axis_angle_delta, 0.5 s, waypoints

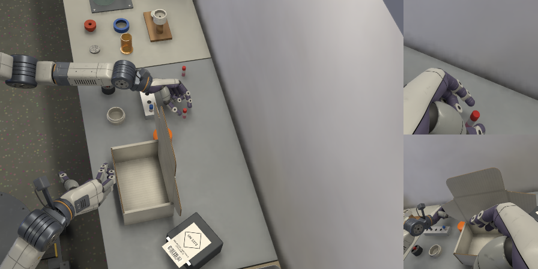R 460 -212 284, 3 85 -53, 100 -4 0, 96, tips 15 -10 124, 21 99 126, 4 104 126, -12 105 122, -28 103 103. L 794 82 49, 42 -71 -56, -86 -50 0, 17, tips 15 -24 124, 15 -69 125, 7 -44 74, -10 -40 66, -22 -39 59. Camera 488 -866 1503, 20 49 -85, 97 -25 8

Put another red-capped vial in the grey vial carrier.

right position: 0.0 0.0 0.0; thumb: 0.0 0.0 0.0; index: 0.0 0.4 -0.2; middle: 0.0 0.1 0.0; ring: 0.0 0.0 0.0; little: 0.0 0.0 0.0
left position: 0.0 0.0 -0.1; rotation: -0.01 -0.20 0.98 0.1; gripper: 0.8; thumb: 0.0 -0.6 0.0; index: 0.0 0.7 0.0; middle: 0.0 0.0 0.0; ring: 0.0 0.0 0.0; little: 0.0 0.0 0.0
